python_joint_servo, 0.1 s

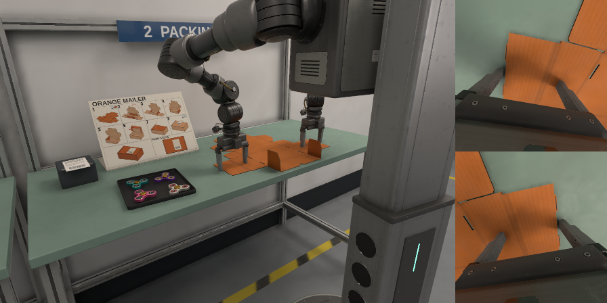R joints 81 24 -123 81 -51 -1 -43, 533 -234 14, 0 3 -100, 19 -98 -3, 110. L joints 77 29 -117 100 -57 -17 -10, 444 215 14, 1 -3 -100, 19 -98 3, 110. Torso joints 849. Base. Camera -543 632 434, 88 -35 -32, -38 -92 -3
right.servo_j([1.413, 0.414, -2.149, 1.407, -0.890, -0.025, -0.745])
right.gripper.move(0.110)
left.servo_j([1.339, 0.503, -2.049, 1.752, -0.988, -0.296, -0.172])
left.gripper.move(0.110)
torso.move(0.849)
base.move(0.000, 0.000, 0.000)

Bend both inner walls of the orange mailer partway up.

right.servo_j([1.405, 0.406, -2.141, 1.407, -0.885, -0.019, -0.739])
left.servo_j([1.332, 0.493, -2.041, 1.745, -0.978, -0.293, -0.170])
torso.move(0.848)
